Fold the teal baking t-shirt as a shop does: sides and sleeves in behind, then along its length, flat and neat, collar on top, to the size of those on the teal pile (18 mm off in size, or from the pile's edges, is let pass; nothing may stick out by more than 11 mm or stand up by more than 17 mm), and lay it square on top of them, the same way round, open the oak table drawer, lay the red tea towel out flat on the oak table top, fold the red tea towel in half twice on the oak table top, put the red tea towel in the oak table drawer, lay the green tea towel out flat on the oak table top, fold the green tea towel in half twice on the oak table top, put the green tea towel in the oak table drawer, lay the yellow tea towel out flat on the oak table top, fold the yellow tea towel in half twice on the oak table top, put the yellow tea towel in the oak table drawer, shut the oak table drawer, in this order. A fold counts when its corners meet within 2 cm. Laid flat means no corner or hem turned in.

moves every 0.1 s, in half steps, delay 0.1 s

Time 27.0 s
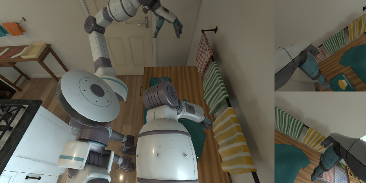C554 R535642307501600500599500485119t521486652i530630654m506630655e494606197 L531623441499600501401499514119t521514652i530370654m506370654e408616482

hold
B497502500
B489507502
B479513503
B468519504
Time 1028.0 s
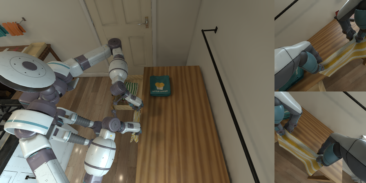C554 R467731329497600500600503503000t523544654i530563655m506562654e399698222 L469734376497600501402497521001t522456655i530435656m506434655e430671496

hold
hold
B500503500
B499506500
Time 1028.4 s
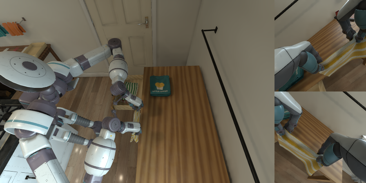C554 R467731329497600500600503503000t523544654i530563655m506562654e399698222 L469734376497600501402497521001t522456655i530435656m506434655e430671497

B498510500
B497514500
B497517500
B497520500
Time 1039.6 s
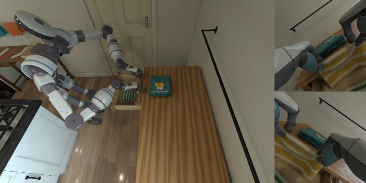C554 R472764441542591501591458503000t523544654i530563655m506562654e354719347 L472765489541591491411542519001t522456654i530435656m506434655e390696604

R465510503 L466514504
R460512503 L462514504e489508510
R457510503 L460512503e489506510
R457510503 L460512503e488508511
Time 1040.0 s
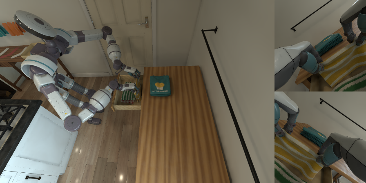C554 R464766442542591501591458503000t523544654i530563655m506562654e350721345 L465768489541591491412542519001t522456654i530435656m506434655e388699606

R457512503 L459514505e488510511
R460514503 L459514505e489510510
R462514504 L462514504e487512509
R465514503 L467516503e488512507
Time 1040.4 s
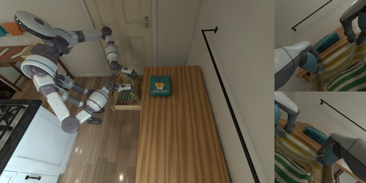C554 R455769443543591501590457503000t523544654i530563655m506562654e345723343 L456771490542591491412543519001t522456654i530435656m506434655e385701609

R470512502 L472514503e491510503
R477512502 L477512502e493508503
R486508500 L486508500
R493504500 L493506500
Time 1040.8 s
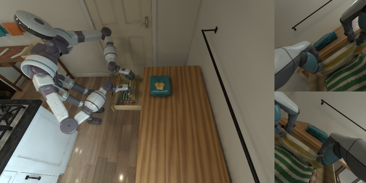C554 R449771443542591501590457503000t523544654i530563655m506562654e342724342 L450774491542591491412542519001t522456654i530435656m506434655e383703610

hold
hold
hold
R493506500 L493504500
R483510501 L484510502
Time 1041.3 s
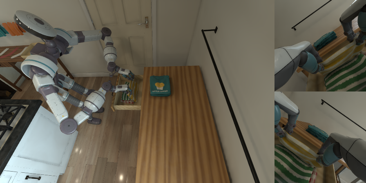C554 R448772444542591501591458503000t523544654i530563655m506562654e341725342 L449774491541591491411542519001t522456654i530435656m506434655e383704610

R473516502501500503500 L475518503501500503500
R467520503e489502495 L469522504
R467524503500500504500 L466526504500500504500
R470524502498500506500 L467528503501500506500e494508501
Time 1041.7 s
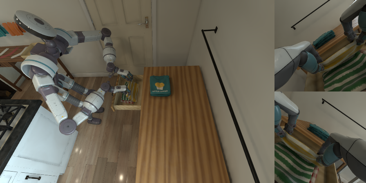C554 R442775444541591501591459503000t523544654i530563655m506562654e339726341 L444778491540591491411541519001t522456654i530435656m506434655e381706611

R470526502500500507500 L470528502501500506500e498506499
R470528502500500507500 L472530503501500506500
R470530502500500507500 L472532503502500508500
R472528503499500509500 L475530503503500509500
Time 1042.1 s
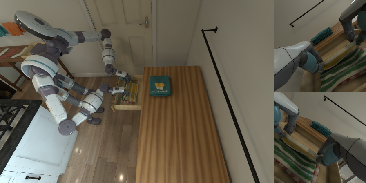C554 R436781444537593501593463503000t523544654i530563655m506562654e337727341 L437784492537593492409537520001t522456654i530435656m506434655e380708611

R477526502500500512500 L480528501502500511500
R484524502500500512500 L484526502502500511500
R490518501499500509500 L490520501502500508500e503498495
R493512500 L493514500501500506500e505496496
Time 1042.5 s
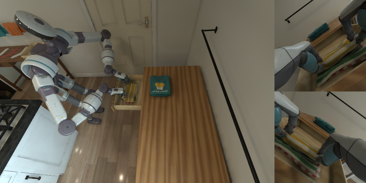C554 R431787445530595501595470503000t523544654i530563655m506562654e335729341 L432790492530595493407530520001t522456655i530435656m506434655e379710611

R497506501501500503500
L497502501
hold
hold
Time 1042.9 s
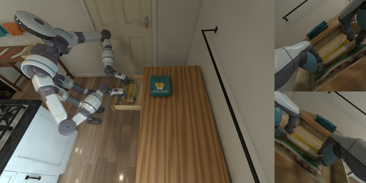C554 R430789445528596501596472503000t523544654i530563655m506562654e336729342 L431792492527596494406528520001t522456655i530435656m506434655e379710610

R501500498500500504500 L500502500501500506500
R499500497500500512500 L502502501502500511500i499515494
R499502497499500516500t500517495i499490496m500498498e522482500 L503502499504500517500t501481494i499510496m501505497
R499502497499500521500t499511497i500497498m500502499 L502502501503500521500t500488497i500504498m500502499
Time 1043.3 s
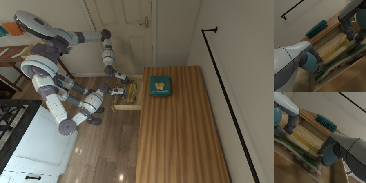C554 R429789445522597501597478503000t523544654i530563655m506562654e338727342 L431793492522597495405523521001t522456655i530435656m506434655e381708610

R499502497499500523500t499502499i500507499m500509500 L501502503505500522500t499498499i500496499m500496499
R499502497500500526500t499504499i500503499m500505500 L501500503506500523500t499495499i500499499m500500499
R498500499498498525500t498500500i500505499m500507501 L501500503505500525500t499499498i500497498m500497498e521472490
R499498497499498523500i500503500m500503501 L498500503504500524500t499497498i500500499m500500499
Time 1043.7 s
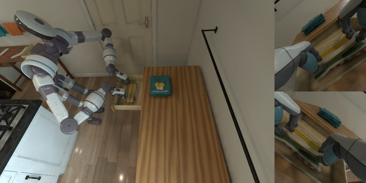C554 R428790445505600500600495503002t522546653i530569655m506568654e343724343 L430793493506600499402506521004t522455654i530430655m506431655e385703608

R497500498499500523500t499495500i500507499m500506500 L498500503505500522500t499501498i500497499m500496499
R496500500499500523500t500498500i500502500m500501500 L497500501505500522500
R496500500499500521500t500496500i500503500m500504500 L497498501505500522500t499505499i499494499m500494500
R497500498500500519500i500500501m500502500 L496498500504500519500t500504500i500497500m500497500
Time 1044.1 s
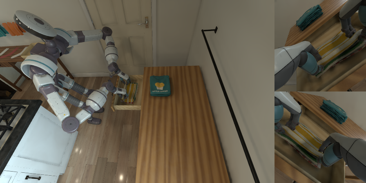C554 R427790444491600500599509503011t521543653i530575654m506573654e347722344 L429793493491600502403491521007t521455652i530428654m506427654e387700607

R496498500500500514500t501495500i500504501m500505500 L497498501503500514500t500506501i500495501m500495501e513484491
R497498501500500512500t501492500i500507500m500507500 L494500501502500508500t500508501i500494501m500494500
Rt500490500i500510500m500510500 L497498501501500506500t500510501i500491501m500491501
Rt500491500i500508500m500508500 Lt500509500i500492500m500492500
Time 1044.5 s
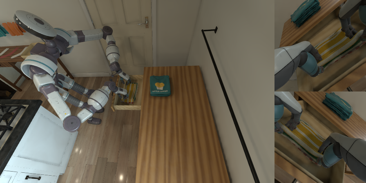C554 R426790444479598499598521503023t522536653i530580655m506580654e350721345 L428793494480598504404480521023t521463653i530420655m506420654e389698605

Rt500495500
hold
Li500499500
hold
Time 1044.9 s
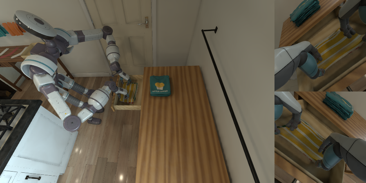C554 R426790444479598499598521503035t521530653i530586655m506586655e350721345 L428793494479598504404479521036t521470653i530414655m506414654e390697605

hold
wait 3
R498492499t500499500i500501500m500501500 L500490500t501501500i500499500m500499500
R498480499i500500499e506486494 L499480502
R501470498499500497500i500501500m500501500 L502468501499500497500i500499500
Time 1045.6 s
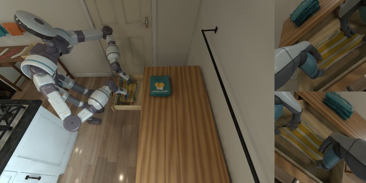C554 R425789444479598499598521503036t521530653i530586655m506586655e350720345 L428792494480598504404479521037t521471653i530413655m506413654e389697605

R506464499499500494500t500499500 L504462500499500494500
R513462499501500491500 L518458497499500490500
R523464498501500487500 L529462495497500486500e503482502
R529474495500500486500 L535474494497500486500
